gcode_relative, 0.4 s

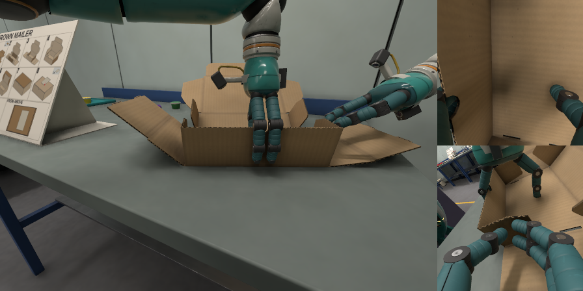R 522 -189 68, -21 88 -42, 93 5 -35, 5, tips 0 -12 146, 12 10 147, -12 10 147. L 507 -48 25, -15 -3 -99, 99 5 -15, 89, tips 0 61 144, 12 -45 147, -12 -47 146. Base. Head 4 22. Camera 195 6 152, 92 6 -38, 6 -100 0

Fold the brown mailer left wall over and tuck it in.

T1 G91 G1 X32.8 Y17.1 Z56.8 A1.4 B5.3 C-6.2 S16.4
T1 M100 (thumb) 0.0 -7.3 0.3
T1 M100 (index) 0.0 7.5 -0.2
T1 M100 (middle) 0.0 7.6 -0.1
T2 G91 G1 X0.0 Y0.0 Z0.0 A0.0 B0.0 C0.0 S74.2
T2 M100 (thumb) 0.0 1.2 -1.0
T2 M100 (index) 0.0 -1.4 0.5
T2 M100 (middle) 0.0 -1.4 0.4
